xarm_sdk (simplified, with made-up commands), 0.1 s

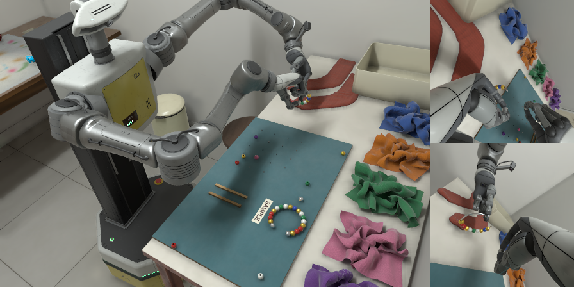R 646 213 129, 43 14 -89, 45 82 34, 0, tips 18 39 122, 19 62 123, 7 48 68, -11 47 60. L 603 308 139, 1 -98 -17, -58 -14 80, 1, tips 17 -39 134, 17 -63 135, 7 -49 68, -11 -47 60. Camera 888 -717 786, -41 64 -65, 89 45 -11
right.set_servo_cartesian([646.2, 212.9, 128.6, 158.9, 17.0, 144.8])
right.set_gripper_position(1)
right.move_thumb(17.8, 38.8, 121.9)
right.move_index(18.9, 62.0, 123.2)
right.move_middle(7.3, 48.2, 67.7)
right.move_ring(-10.7, 46.6, 60.4)
left.set_servo_cartesian([603.2, 307.9, 138.8, 102.3, -35.1, -6.8])
left.set_gripper_position(11)
left.move_thumb(16.6, -38.6, 134.0)
left.move_index(17.2, -63.1, 135.4)
left.move_middle(7.1, -49.1, 67.5)
left.move_ring(-11.1, -46.9, 60.4)

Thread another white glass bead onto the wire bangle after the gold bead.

right.set_servo_cartesian([638.5, 259.4, 136.8, 155.9, 19.1, 143.9])
right.set_gripper_position(0)
right.move_thumb(17.7, 45.7, 119.0)
right.move_index(20.0, 55.5, 120.1)
right.move_middle(7.2, 48.3, 67.6)
right.move_ring(-10.7, 46.7, 60.4)
left.set_servo_cartesian([603.4, 308.1, 138.9, 102.3, -35.2, -6.8])
left.set_gripper_position(0)
left.move_thumb(24.6, -53.6, 129.0)
left.move_index(20.0, -46.2, 128.4)
left.move_middle(7.0, -49.2, 67.5)
left.move_ring(-11.1, -47.0, 60.4)
